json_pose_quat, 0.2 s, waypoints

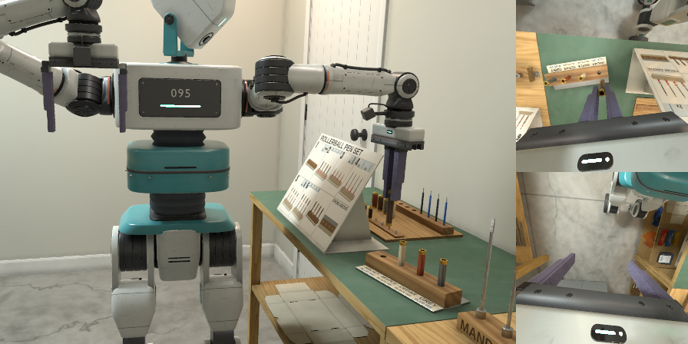R 350 -200 350, 0 0 -100, 0 100 0, 128. L 347 493 191, 0 0 -100, -96 -28 0, 16. Base. Camera 1437 -65 486, -96 20 -21, 20 98 3
{"right": {"position": [0.350, -0.200, 0.350], "rotation": [0.000, 0.000, -1.000, 0.000], "gripper": 0.128}, "left": {"position": [0.347, 0.493, 0.191], "rotation": [0.000, -0.800, 0.599, 0.002], "gripper": 0.016}, "base": [0.000, 0.000, 0.000]}

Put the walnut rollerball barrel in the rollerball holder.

{"right": {"position": [0.350, -0.200, 0.351]}, "left": {"position": [0.358, 0.481, 0.180], "rotation": [-0.001, -0.800, 0.600, -0.002], "gripper": 0.000}}
